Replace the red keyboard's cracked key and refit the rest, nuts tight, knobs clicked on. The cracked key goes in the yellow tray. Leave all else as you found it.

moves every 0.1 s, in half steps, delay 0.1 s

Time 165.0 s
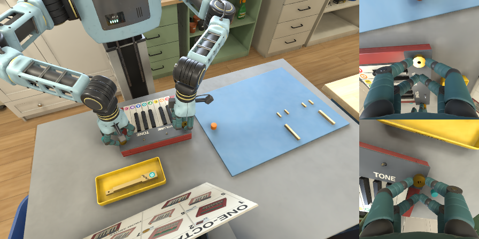C552 R443643343494599510411500455018t519483630i519517631m481506627r481494627e376571362 L494643354484599499509500400018t518517630i519483631m481495627r481506627e529587427

R522500501500654500500e498498500 L509498522500654500500
R520500497500654500500e494494502 L513498521500654500500
R518498493500654500500 L517498517500654500500
R515498489500654500500 L519498513500654500500
R513498485500654500500 L522498507500654500500
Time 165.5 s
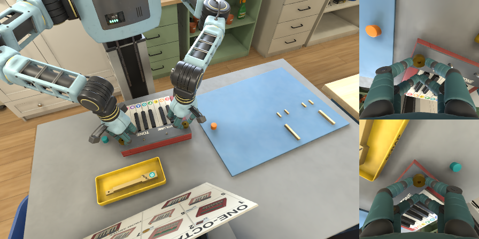C552 R448643343506599509420499560018t519483630i519517631m481506627r481494627e374570362 L496643358492599514415500448018t518517630i519482631m481495627r481506627e524585423

R507500482500654500500 L522498503500654500500
R503500482500654500500 L520498499500654500500
R499498482500656500500e504486500 L520498495500654500500
R493498482500656500500 L517498489500654500500
R489498485500654500500 L513498487500654500500
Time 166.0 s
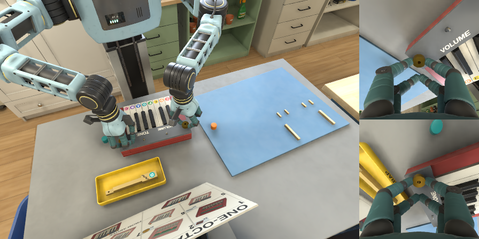C552 R450643338511599499519499598018t519483630i519517631m481506627r481494627e373569363 L500643358509599514416500554019t518517630i519482631m481495627r481506627e523582422

R485498487500654500500 L511498484500654500500
R482500491500654500500 L505498482500654500500
R480500495500646500500 L501498482500646500500i499525489
R486498499500606500500 L499498488500606500500i499525489
R492498502 Li499525489
